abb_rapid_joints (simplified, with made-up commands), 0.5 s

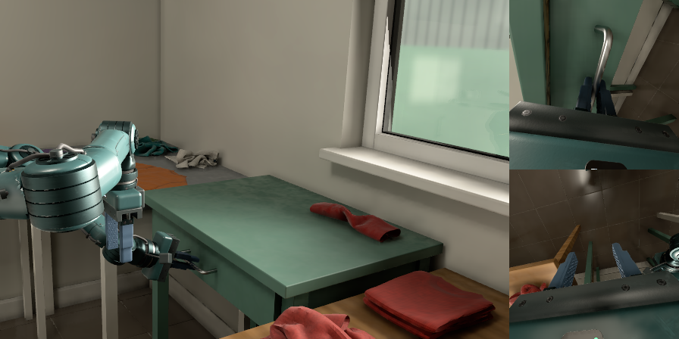R joints 100 51 -94 112 -82 91 -119, 419 -204 900, 0 0 -100, 1 100 0, 60. L joints 76 0 -123 54 9 -51 28, 696 20 727, 93 1 -37, -37 0 -93, 10. Torso joints 286. Base. Camera 84 -1106 1291, 56 79 -24, 82 -57 4
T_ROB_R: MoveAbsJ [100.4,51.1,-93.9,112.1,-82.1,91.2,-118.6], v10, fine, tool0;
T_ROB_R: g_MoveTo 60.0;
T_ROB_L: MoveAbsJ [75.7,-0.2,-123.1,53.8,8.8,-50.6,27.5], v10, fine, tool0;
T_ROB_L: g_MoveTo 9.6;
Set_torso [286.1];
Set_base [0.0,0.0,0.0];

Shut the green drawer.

T_ROB_R: MoveAbsJ [100.4,51.0,-94.0,112.0,-82.1,91.2,-118.7], v10, fine, tool0;
T_ROB_L: MoveAbsJ [74.6,-2.0,-122.7,47.9,9.2,-47.0,26.2], v50, fine, tool0;
T_ROB_L: g_MoveTo 0.2;
Set_base [-0.1,0.0,0.0];
